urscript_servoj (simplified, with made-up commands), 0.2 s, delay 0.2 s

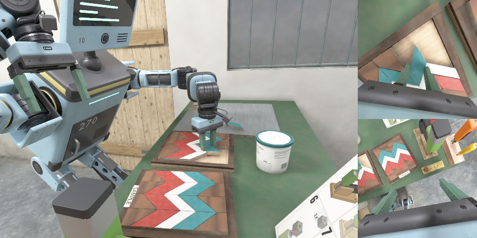R joints 163 66 -77 120 -70 115 -123, 399 -332 331, 33 -8 -94, -1 -100 8, 110. L joints 125 16 -89 76 90 -91 26, 595 63 46, -1 0 -100, -56 -83 1, 35. Torso joints 266. Base. Camera 826 -625 444, -42 83 -36, 90 42 -7
right: servoj([2.8420, 1.1499, -1.3389, 2.0942, -1.2234, 2.0095, -2.1418])
right: rq_move(0)
left: servoj([2.1887, 0.2751, -1.5569, 1.3179, 1.5712, -1.5834, 0.4535])
left: rq_move(175)
set_torso([0.266])
set_base([0.000, 0.000, 0.0000])

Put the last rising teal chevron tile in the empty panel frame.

left: servoj([2.1878, 0.2756, -1.5564, 1.3179, 1.5705, -1.5826, 0.4531])
left: rq_move(140)
